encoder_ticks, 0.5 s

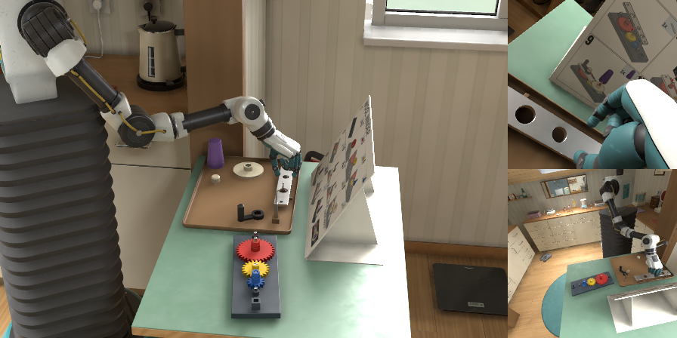R joints 29 6 67 -14 -63 32, 592 -334 50, 0 0 -100, 86 -51 0, 18, tips 15 24 125, 15 70 126, 6 43 74, -10 40 66, -22 39 59. Torso joints 447. Base. Camera -223 -1996 1130, 34 80 -50, 92 -39 0
2373,2117,2814,1893,1326,2411,18,15,24,125,15,70,126,6,43,74,-10,40,66,-22,39,59,447,0,0,2048

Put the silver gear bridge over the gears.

2371,2118,2820,1894,1322,2410,38,14,7,127,17,88,128,5,47,98,-10,41,65,-22,40,59,447,0,0,2048
